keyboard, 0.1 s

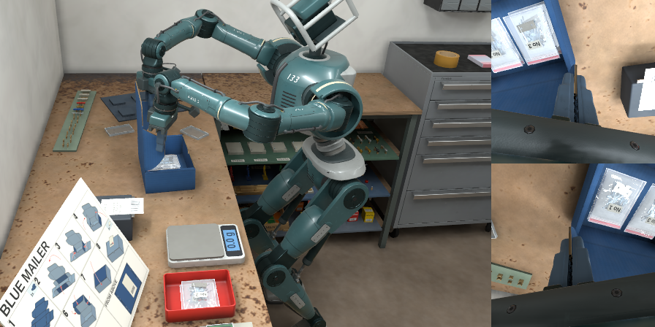R -277 741 1622, -8 99 -8, 71 0 -71, 2. L -205 741 1367, -12 99 3, -23 0 -97, 2. Base. Camera 913, 3 50 87, 100 -6 0

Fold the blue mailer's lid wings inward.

R> d3 s2 e4 x2 L> d1 w4 q4 x2
